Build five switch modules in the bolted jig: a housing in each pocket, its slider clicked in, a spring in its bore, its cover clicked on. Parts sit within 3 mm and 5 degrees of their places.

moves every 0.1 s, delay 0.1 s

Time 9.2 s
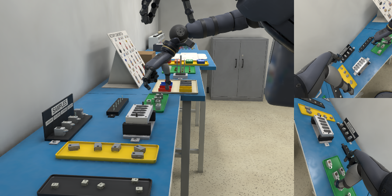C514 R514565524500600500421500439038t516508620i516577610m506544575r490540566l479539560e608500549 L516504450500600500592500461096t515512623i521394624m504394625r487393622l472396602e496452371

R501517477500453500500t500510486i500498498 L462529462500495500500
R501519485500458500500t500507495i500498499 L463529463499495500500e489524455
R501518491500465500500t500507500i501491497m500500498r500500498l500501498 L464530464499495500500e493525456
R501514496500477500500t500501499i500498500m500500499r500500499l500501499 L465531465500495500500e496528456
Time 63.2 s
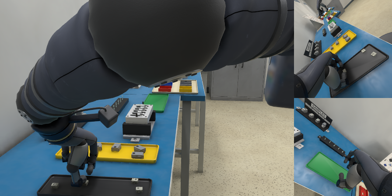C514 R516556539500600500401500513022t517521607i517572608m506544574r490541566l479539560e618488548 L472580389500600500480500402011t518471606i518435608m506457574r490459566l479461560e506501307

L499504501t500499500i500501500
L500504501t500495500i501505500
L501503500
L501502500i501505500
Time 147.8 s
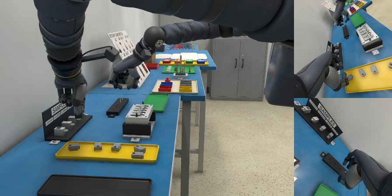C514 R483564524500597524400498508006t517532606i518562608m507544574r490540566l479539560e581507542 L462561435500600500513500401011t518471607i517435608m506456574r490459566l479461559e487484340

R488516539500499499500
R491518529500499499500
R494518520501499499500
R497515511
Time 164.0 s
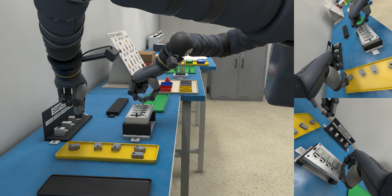C514 R501565482494598518401491513000t518537606i519552608m507544565r490542557l478541552e577526535 L462561435500600500513500401011t518471607i517435608m506456574r490459566l479461559e487484340

R500507500
R500506500
hold
hold
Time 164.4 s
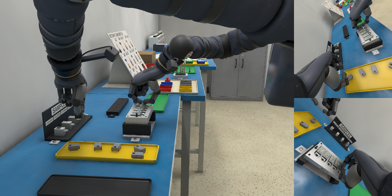C514 R501567482493598518401491513000t518537605i519552608m507544565r490542557l478541552e578527535 L462561435500600500513500401011t518471607i517435608m506456574r490459566l479461559e487484340

hold
Rt500502499i501498499 L506500499t499508501i499492500
Rt500500499i500499500 L513501498500499500500e502500494
Rt500498500i500502500 L518507496e502505492
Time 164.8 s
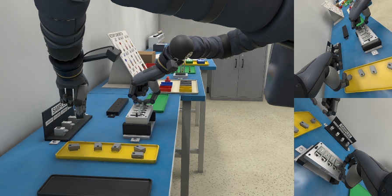C514 R501567482493598518401491513000t518537605i519552608m507544565r490542557l478541552e578527535 L464561434500600500513500401019t517477607i517429608m506456574r490459566l479461559e487484339

R500499500t500497500i499503500 L519516496500499500500t499503499e501510492
R500496500t500496502i499504500 L514524497500499500500e499515496
R500493501t500494502i499508500m500500502r500500502l500500502 L508529498500498500500e497515502
R500488501t500497501m500501504r500500503l500500503 L505528499
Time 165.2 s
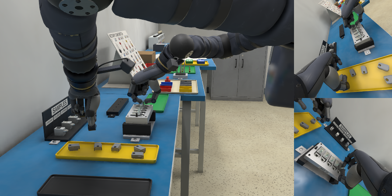C514 R501566482493598518401491513003t518532607i518557608m507544565r490542558l478541552e577526535 L470571433500600500515500401023t516479606i516427608m506456574r490459566l479461559e487489338

R500483501t500500499m500499507r500499504l500499503 L503523500
R502479506499500500500m500500506r500500504l501498505 L501516500
R504478515498500499500t500501500m500499505r500500502l501498503e511484511 L500510500e499509501
R508486531496500498500r500500502l501499503e527485517 L500505500
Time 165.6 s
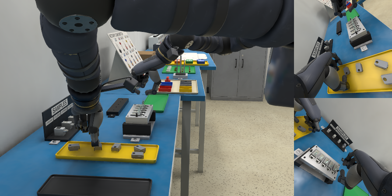C514 R502557486494598517401492513006t518532606i518562608m507544572r490542562l479539558e579521538 L471578433500600500516500401023t516480606i516427608m506456574r490459566l479461559e486493339

R512495545495500498500r500500502l500500502e543488521
R515500555495500499500m500500501e552489520
R516500558495500499500r500500502
R516500558495500498500r500499501
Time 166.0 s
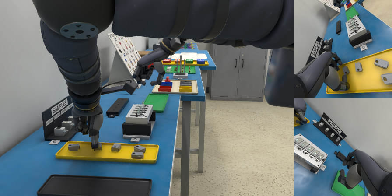C514 R508556508496599510401495513006t517532607i518562608m507543574r490542565l478539559e600516546 L471579433500600500516500401023t516480606i516427608m506456574r490459566l479461559e486494339

R515500556495500498500
R513499550495500498500r500499501
R512499544496500499500r500499501
R510500536497500499500
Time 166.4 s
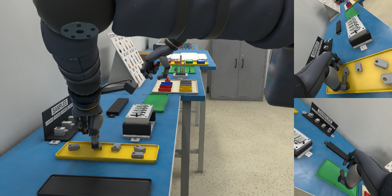C514 R514556530499600502401499513006t517532607i518562608m507543574r490540566l478539559e615512548 L471579433500600500516500401023t516480606i516427608m506456574r490459566l479461559e486494339

R508500528498500499500
R505500519 L500500500
R503500513
R501500506
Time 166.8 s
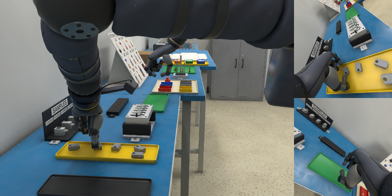C514 R516556539500600500401500513006t517532607i518562608m507543574r490540566l478539559e620511548 L471579433500600500516500401023t516480606i516427608m506456574r490459566l479461559e486494339

hold
hold
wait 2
L501501500500499500500
L502502499
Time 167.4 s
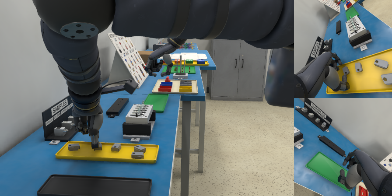C514 R516556539500600500401500513006t517532607i518562608m507543574r490540566l478539559e620511548 L471579433500600500516500401023t516480606i516427608m506456574r490459566l479461559e486494339

L502503499
L501505500t501496500i501504500
L500505500t501495500i501505500
L500504500i501505500
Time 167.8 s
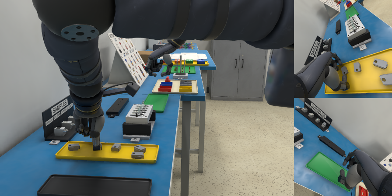C514 R516556539500600501401500513006t517532607i518562608m507543574r490540566l478539559e620511548 L472581433500600500516500401019t517477606i517430608m506456574r490459566l479461559e486495339

Lt500497500i500505500
Li500505500
Lt500498500i500505500
Lt500502500i500501500
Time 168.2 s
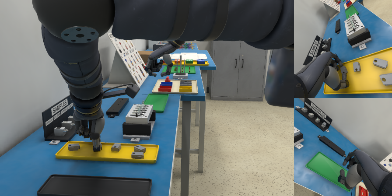C514 R516556539500600501401500513006t517532607i518562608m507543574r490540566l478539559e620511548 L472581433500600500516500401014t517475607i517435608m506456574r490459566l479461559e486495340

Lt500498499i501503498m500500499r500500499l500499499
Lt500495498i501506497m500500497r500500497l500500498
Lt500493497i501507496l501500497
L500497500m500500497r500500497l501500497
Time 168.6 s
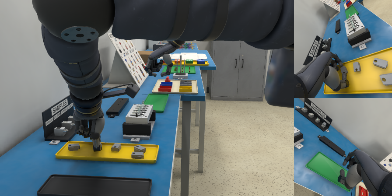C514 R516556539500600501401500513006t517532607i518562608m507543574r490540566l478539559e620511548 L472581433500600500516500401014t517474607i517435608m506456571r490459564l479461558e486495339

L500492500t501492497i502510496m500500497r500500497
L500487500m500500497l501500497
L500484500500499500500t500493497m500500497r500500497l500500498
L501478501500493500500
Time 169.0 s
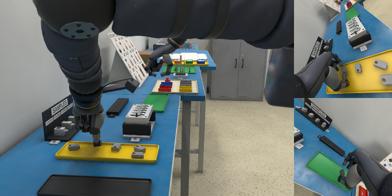C514 R516556539500600501401500513006t517532607i518562608m507543574r490540566l478539559e620511548 L472576433500600500517500401013t518474607i518435609m506456568r490459560l479461554e486493338

L502472503500486499500t499492497m500500497r500499497l500499498
L505465509500480499500
L510461517500476499500e499481510
L517469530499473499500m500499497r499499498l500499499
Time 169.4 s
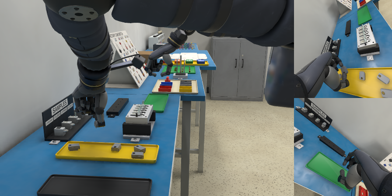C514 R516556539500600501401500513006t517532607i518562608m507543574r490540566l478539559e620511548 L474562437501600500543500410013t518474607i518435609m506456565r490459558l479460552e487487339

L523481542500472499500
R500501501499500500500 L526492549500473500500
L527498550500473500500r500499499l500499499e493498574
L528500550501473499500e500499577
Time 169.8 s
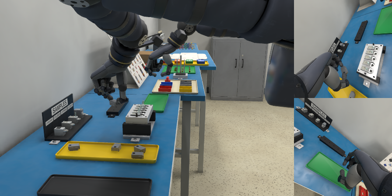C514 R516556539500600500401500513006t517532607i518562608m507543574r490540566l478539559e620511548 L485557457501600500576499435014t518474607i518435609m506455563r490458557l478459551e482484365

L527500548501473499500e507503575
L524500542501473499500e513505569
L521501536501473500500e517505561
L516505527500477500500e517506548
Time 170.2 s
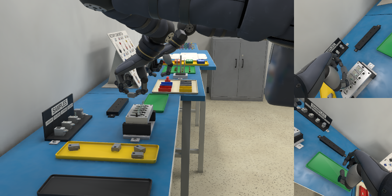C514 R516556539500600500401500513006t517532607i518562608m507543574r490540566l478539559e620510548 L495557476502600502596499470014t518474607i518435609m507455563r490457556l478458551e487486395

L511509519500483500500
L506511510501491500500
L502510503
L499506499500500500500
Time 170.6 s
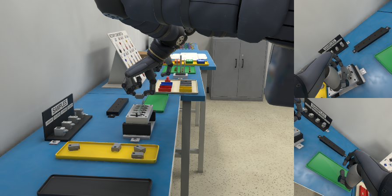C514 R516556539500600500401500513006t517532607i518562608m507543574r490540566l478539559e620511548 L498561481502600503599499486014t518474607i518435609m507455563r490457556l478458551e491490405

hold
hold
L501500500
hold
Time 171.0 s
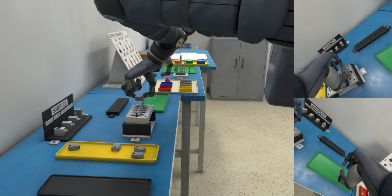C514 R516556539500600500401500513006t517532607i518562608m507543574r490540566l478539559e620511548 L498562481502600503599499486014t518474607i518435609m507455563r490457556l478458551e491490405

L501501500
L502502500
L502504499
L501505499
L500505500
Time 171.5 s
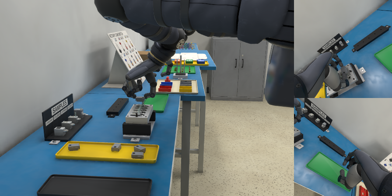C514 R516556539500600500401500513006t517532607i518562608m507543574r490540566l478539559e620511548 L499563481502600503599499486014t518474607i518435609m507455563r490457556l478458551e491491405

L500505500
L500505500
L500506500
hold
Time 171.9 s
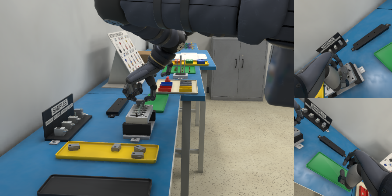C514 R516556539500600500401500513006t517532607i518562608m507543574r490540566l478539559e620511548 L499565481502600503599499486014t518474607i518435609m507455563r490457556l478458551e491493406

L500502499
hold
hold
hold
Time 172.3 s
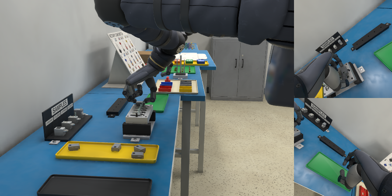C514 R516556539500600500401500513006t517532607i518562608m507543574r490540566l478539559e620511548 L499566481502600503599499486014t518474607i518435609m507455563r490457556l478458551e491493406

Lt500496498i501505498
Lt501500500i500501500
Lt500502500i500498500
L500500500t499503500i499497500
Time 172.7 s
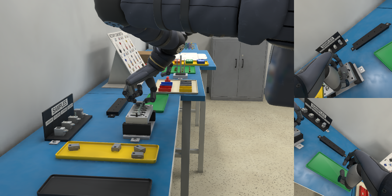C514 R516556539500600500401500513006t517532607i518562608m507543574r490540566l478539559e620511548 L499566481502600503599499486014t518474607i518434609m507455563r490457556l478458551e491493405

L500497500t499505501i500495500
L500493500t499505500i499493500m500501504r500501502l500501503
L500487500t499503499i499495499m500501506r500502506
L500485498500502500500m500500507r500501505l501502506
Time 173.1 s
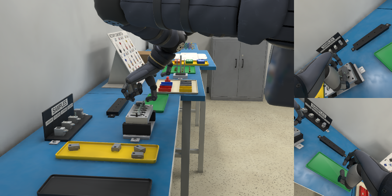C514 R516556539500600500401500513006t517532607i518562608m507543574r490540566l478539559e620511548 L499563481502600503599499486023t517480607i517427609m507456566r490458558l478459553e491491405

L496490488500510500500m500500506e492488481
L491498474499521500500m500500505r500500502l500500503e484488461
L487502460499531500500m500501504r500500502l500500502e479490439
L485501451500538500500r500500502l500500502e480493421
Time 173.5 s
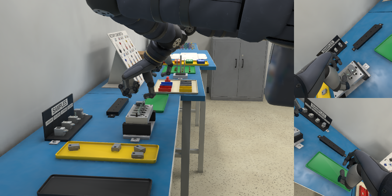C514 R516556540500600500401500513006t517532607i518562608m507543574r490540566l478539559e620511548 L496561471502600501591499458023t516480606i516427608m506456573r490459563l478460557e485487389

L484500445500541500500r500500502l501501502e487493409
L485500443500541501500r500500502e498494409
L487501449500537501500e507492423
L488502456499533500500r500501501e512487441
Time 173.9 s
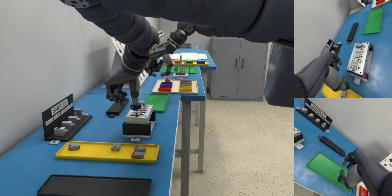C514 R516556539500600500401500513006t517532607i518562608m507543574r490540566l478539559e620511548 L489562447501600500551500414023t516480606i516427608m506457574r490459565l479461559e484484352

L489505463499530500500r500501501e513485459
L492511475500526500500e509489478
L495516485501523500500e503499492
L495518489500522501500e500510492
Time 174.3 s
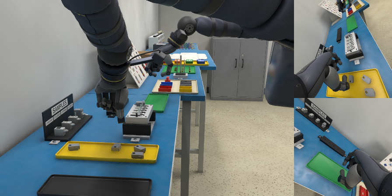C514 R516556539500600500401500513006t517532607i518562608m507543574r490540566l478539559e620511548 L486566435501600500514500401023t516480606i516427608m506457574r490460566l479461559e488480340

L496520490500522501500e498527490
L497524492500524500500e497536491
Re500496500 L499524494500521500500e497530498
L500518497
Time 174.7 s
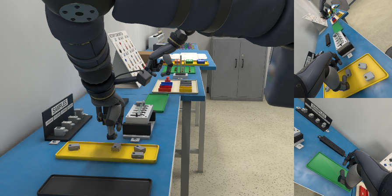C514 R516556539500600500401500513006t517532607i518562608m507543574r490540566l478539559e620510548 L484576431500600500481500402023t516480606i516427608m506457574r490460566l479461559e486492338

L500510500500503501500
L501505500
L501501500
hold
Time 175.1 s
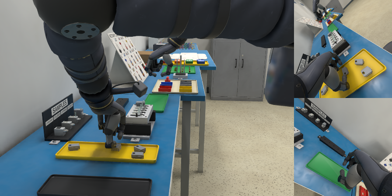C514 R516556539500600500401500513006t517532607i518562608m507543574r490540566l478539559e620510548 L485579431500600499479499402023t516480606i516427608m506457574r490460566l479461559e486494338

hold
L499504500
L499507500500501500500t501496500i501504500
L499507500t501495500i501505500
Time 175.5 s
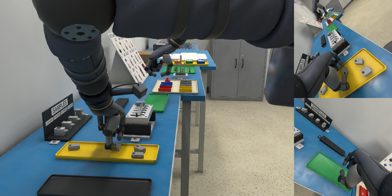C514 R516556539500600500401500513006t517532607i518562608m507543574r490540566l478539559e620510548 L484580431500600499478499402022t516479606i517427608m506457574r490460566l479461559e486495339

L499504500i501505500
L500502500t500497500i500505500
Li500505500
Lt500499500i500505500
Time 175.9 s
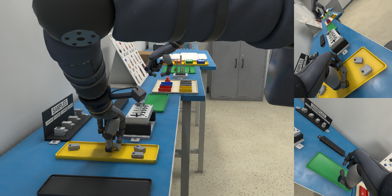C514 R516556539500600500401500513006t517532607i518562608m507543574r490540566l478539559e620510548 L484581431500600500478499402014t517474606i517434608m506457574r490460566l479461559e486496339

L500500500i500501500
Lt500499499i500503498
Lt500495498i501505497m500500497r500500497l500500498
L500500500t500494497i501508496l501500497
L500496500m500500497r500500497
L500492500t501493497i502510496m500500497r500500497l501499497
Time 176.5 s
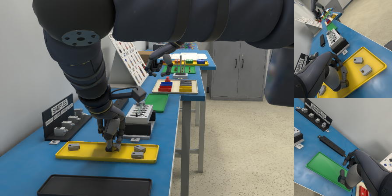C514 R516556539500600500401500513006t517532607i518562608m507543574r490540566l478539559e620510548 L484581431500600499478499402013t517474606i517434608m507457571r490460563l479461557e486496339

L500488500t500493497m500500497r500500497
L500484500501498500500m500500497l500500498
L500477501500489499500m500500497r500500497l500500498
L502471503499480499500e504479495
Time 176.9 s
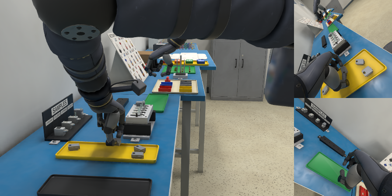C514 R516556539500600500401500513006t517532607i518562608m507543574r490540566l478539559e620510548 L484575431500600500481500402013t518474607i518434608m507457568r490460560l479461555e487492337

L503470507499476500500m500500497r500499497l500499498e504485494
L504471512500475500500e502494497
L504472514500474499500e499504501
L506478522500472499500m500499498r499499499l500499499e493512515
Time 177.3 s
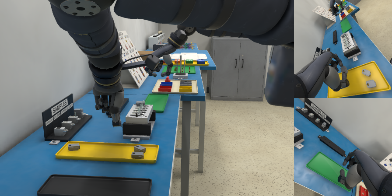C514 R516556539500600500401500513006t517532607i518562608m507543574r490540566l478539559e620510548 L485562435500600499517499401013t518474607i518434608m507457565r490459557l479460552e488489336

L510488534500469499500e486521535
L514493544500466499500e484519557
L515496551500462499500m500499499r500499499l500499499
L516499554500459500500
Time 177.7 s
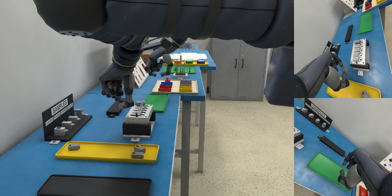C514 R516556539500600500401500513006t517532607i518562608m507543574r490540566l478539559e620511548 L490557450502600500561498420014t518474607i518434608m507456563r490459557l478459552e481495358

L516499550501457500500
L515501541501459500500e512504580
L511506530500465500500
L507510521500474500500
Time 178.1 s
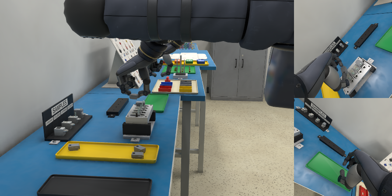C514 R516556540500600500401500513006t517532607i518562608m507543574r490540566l478539559e620510548 L496557471502600502595498470014t518474607i518434608m507455562r490458556l478458551e485498392

L504512511500486500500
L501510504
L500506500
hold
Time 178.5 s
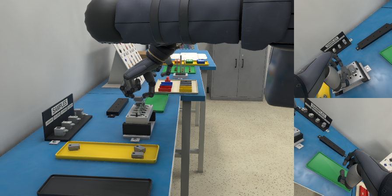C514 R516556539500600500401500513006t517532607i518562608m507543574r490540566l478539559e620510548 L498562475502600502599498488014t518474607i518434608m507455562r490458556l478458551e488501398

hold
L500500500
hold
L501501499500501501500
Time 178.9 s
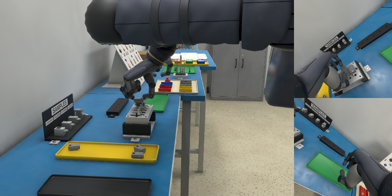C514 R516556539500600500401500513006t517532607i518562608m507543574r490540566l478539559e620510548 L498562475502600502599498487014t518474607i518434608m507455562r490458556l478458551e487501398

L502502499
L502504500499501500500
L501505500
L500506500
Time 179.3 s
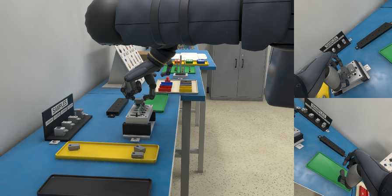C514 R516556539500600500401500513006t517532607i518562608m507543574r490540566l478539559e620510548 L498563475502600502599499486014t518474607i518434608m507455562r490458556l478458551e488502399

L500506500
L500505499
L500505499
L500504500
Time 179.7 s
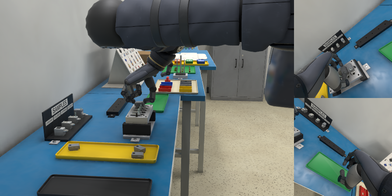C514 R516556539500600500401500513006t517532607i518562608m507543574r490540566l478539559e620510548 L498565475502600501599499486014t518474607i518434608m507455562r490458556l478458551e488504399

hold
hold
hold
hold
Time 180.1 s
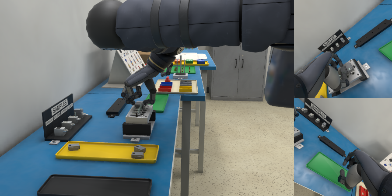C514 R516556539500600500401500513006t517532607i518562608m507543574r490540566l478539559e620510548 L498566475502600501599499486014t518474607i518434608m507455562r490458556l478458551e488504399

hold
hold
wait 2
Lt499495498i501507497r500499500
Lt500499500i500502500r500499500
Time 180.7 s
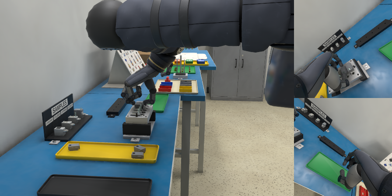C514 R516556539500600500401500513006t517532607i518562608m507543574r490540566l478539559e620510548 L498566475502600501599499486014t518474607i518434608m507455562r490458556l478458551e488504399

Lt500501500i500499500r500501500
Lt500503500i500497500r500501500
L500497500t500504500i500496500
L500493500t499506500i499493500m500501503r500501502l500501501
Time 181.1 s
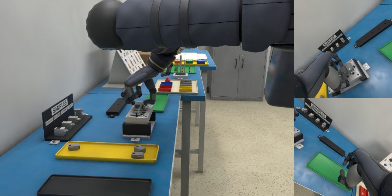C514 R516556539500600500401500513006t517532607i518562608m507543574r490540566l478539559e620510548 L498566475502600501599499486018t518476607i518432609m507455562r490458556l478458551e488504399

L500487500t499503499i499495499m500501506r500501506l501503503
L499485498500502501500m500500507l500501504e498487497
L494491493500512501500t499500500m500500506l500501503
L488499487500523500500m500500506r500500502l500499504
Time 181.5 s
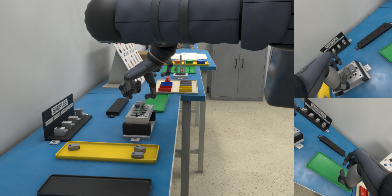C514 R516556540500600500401500513006t517532607i518562608m507543574r490540566l478539559e620510548 L497561474501600501598500478023t517479606i517427608m507456569r490459562l478460554e486499396

L481502481500533499500r500500502l501501505
L477500476500541499500r500500502l501501504e486492435
L475499473500544500500m500500501r500500502e491491431
L475500473500543500500r500500502e497493436
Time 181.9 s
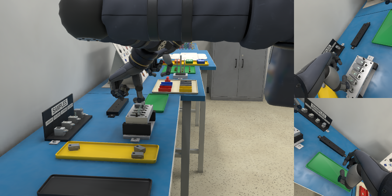C514 R516556539500600500401500513006t517532607i518562608m507543574r490540566l478539559e620510548 L488561464502600500570499429023t516479607i517427608m507456574r490459564l479461559e481497370

L477501476500538500500r500500502e501489451
Re500501500 L479500480501532500500e503488466
L482500482501529500500e504494474
Re499503500 L483500482500528500500
